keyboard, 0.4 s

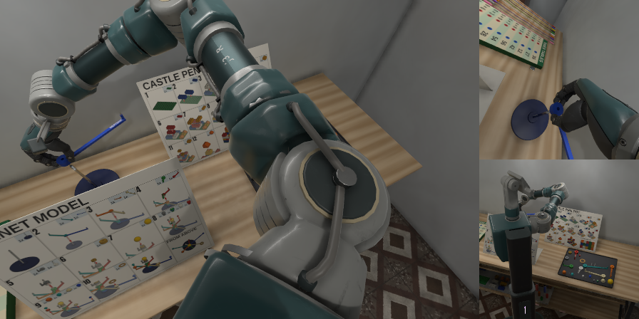R -462 511 318, 1 100 2, -99 1 -13, 22, tips 14 28 124, 24 65 125, 7 66 125, -10 43 56, -22 42 51. Base. Head -62 58. Camera 696, 0 85 53, 100 0 0

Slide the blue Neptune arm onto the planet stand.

> f22 x15
